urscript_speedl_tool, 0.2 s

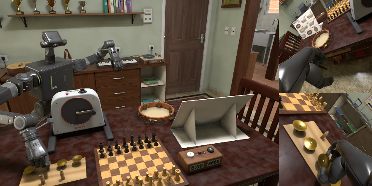R -449 648 697, 0 100 0, 67 0 -74, 24, tips 16 19 108, 17 71 108, 6 43 69, -10 41 61, -22 40 55. L -209 439 1566, 0 100 0, -59 0 81, 52, tips 15 -14 124, 21 -80 126, 4 -80 125, -13 -81 122, -28 -83 109. Base. Camera 1450, -1 38 92, 100 2 0

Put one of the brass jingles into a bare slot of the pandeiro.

speedl(in_tool([0.002, 0.000, -0.066, 0.00, 0.00, 0.00]), a=5) # right
rq_move(231) # right
set_thumb([0.000, 0.000, 0.000]) # right
set_index([0.000, 0.000, 0.000]) # right
set_middle([0.000, 0.000, 0.000]) # right
set_ring([0.000, 0.000, 0.000]) # right
set_little([0.000, 0.000, 0.000]) # right
speedl(in_tool([0.000, 0.000, 0.000, 0.00, 0.00, 0.00]), a=5) # left
rq_move(118) # left
set_thumb([0.000, 0.000, 0.000]) # left
set_index([0.000, 0.000, 0.000]) # left
set_middle([0.000, 0.000, 0.000]) # left
set_ring([0.000, 0.000, 0.000]) # left
set_little([0.000, 0.000, 0.000]) # left
set_base([0.000, 0.000, 0.00])
